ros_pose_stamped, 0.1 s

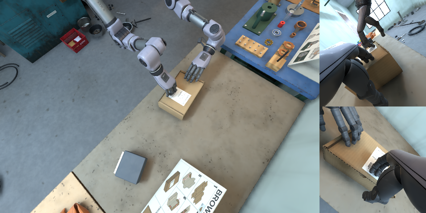R 580 -217 93, -12 -3 -99, 97 21 -12, 49, tips 15 15 124, 23 78 126, 5 79 126, -14 80 121, -35 80 110. L 622 -47 63, 4 -40 -91, -7 91 -41, 96, tips 15 12 123, 26 -101 125, 5 -106 125, -16 -106 122, -40 -102 103. Base. Camera 843 -496 802, -28 22 -93, 72 69 -5
right_pose: {position: {x: 0.5800, y: -0.2165, z: 0.0928}, orientation: {x: -0.627, y: -0.777, z: 0.048, w: 0.037}}
right_gripper: {position: 0.0493}
right_thumb: {thumb_x: 0.0153, thumb_y: 0.0145, thumb_z: 0.1244}
right_index: {index_x: 0.0233, index_y: 0.0783, index_z: 0.1256}
right_middle: {middle_x: 0.0050, middle_y: 0.0793, middle_z: 0.1255}
right_ring: {ring_x: -0.0137, ring_y: 0.0797, ring_z: 0.1214}
right_little: {little_x: -0.0349, little_y: 0.0798, little_z: 0.1097}
left_pose: {position: {x: 0.6223, y: -0.0467, z: 0.0633}, orientation: {x: -0.038, y: 0.977, z: -0.207, w: 0.013}}
left_gripper: {position: 0.0960}
left_thumb: {thumb_x: 0.0147, thumb_y: 0.0122, thumb_z: 0.1227}
left_index: {index_x: 0.0255, index_y: -0.1014, index_z: 0.1252}
left_middle: {middle_x: 0.0050, middle_y: -0.1062, middle_z: 0.1255}
left_ring: {ring_x: -0.0161, ring_y: -0.1063, ring_z: 0.1216}
left_little: {little_x: -0.0397, little_y: -0.1021, little_z: 0.1030}
base: {forward: 0.0000, left: 0.0000, turn_left: 0.000}

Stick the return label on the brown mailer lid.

right_pose: {position: {x: 0.5885, y: -0.2031, z: 0.0879}, orientation: {x: -0.626, y: -0.777, z: 0.049, w: 0.040}}
right_gripper: {position: 0.0500}
right_thumb: {thumb_x: 0.0150, thumb_y: 0.0142, thumb_z: 0.1238}
right_index: {index_x: 0.0232, index_y: 0.0790, index_z: 0.1257}
right_middle: {middle_x: 0.0050, middle_y: 0.0797, middle_z: 0.1257}
right_ring: {ring_x: -0.0139, ring_y: 0.0798, ring_z: 0.1214}
right_little: {little_x: -0.0347, little_y: 0.0800, little_z: 0.1097}
left_pose: {position: {x: 0.6184, y: -0.0439, z: 0.0537}, orientation: {x: -0.039, y: 0.981, z: -0.192, w: 0.008}}
left_gripper: {position: 0.0859}
left_thumb: {thumb_x: 0.0148, thumb_y: 0.0120, thumb_z: 0.1234}
left_index: {index_x: 0.0245, index_y: -0.0909, index_z: 0.1274}
left_middle: {middle_x: 0.0050, middle_y: -0.0976, middle_z: 0.1267}
left_ring: {ring_x: -0.0159, ring_y: -0.1060, ring_z: 0.1215}
left_little: {little_x: -0.0394, little_y: -0.1021, little_z: 0.1038}
base: {forward: 0.0000, left: -0.0001, turn_left: 0.000}
